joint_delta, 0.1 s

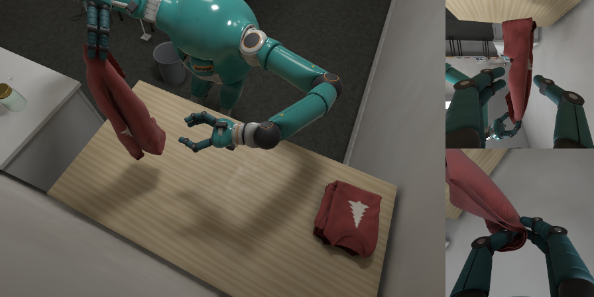R joints 157 50 -63 80 81 -85 16, 573 17 533, 79 33 -52, 21 64 74, 0, tips 0 -7 143, 12 8 145, -12 8 146. L joints 99 97 -55 95 -16 57 20, 550 204 301, 21 -93 -29, 98 20 7, 46, tips 0 32 145, 12 -32 146, -12 -32 146. Torso joints 337. Base. Camera 847 457 950, -40 -19 -90, -44 90 1

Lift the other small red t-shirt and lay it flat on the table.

R495486502495467476528500t500509496i500493497m500493497 L475491515524552447470496t500497500i500502500m500502500
